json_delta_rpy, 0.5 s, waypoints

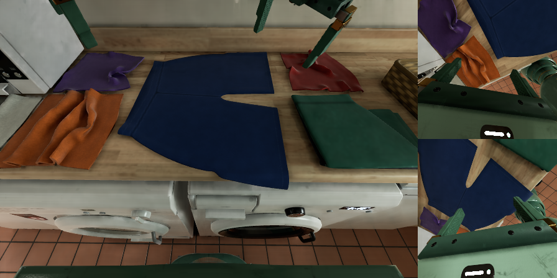R 491 -140 1164, 18 7 -98, -73 -66 -18, 110. L 514 246 1189, 19 7 -98, -73 -65 -18, 110. Base. Head 0 54. Camera 156 0 1321, 58 0 -81, 0 -100 0

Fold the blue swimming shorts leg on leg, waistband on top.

{"right": {"position": {"x": 62.9, "y": -24.4, "z": 9.3}, "rotation": {"roll": 6.9, "pitch": -3.9, "yaw": -32.7}}, "left": {"position": {"x": 51.1, "y": -9.0, "z": 4.8}, "rotation": {"roll": 7.1, "pitch": -4.4, "yaw": -32.8}}}
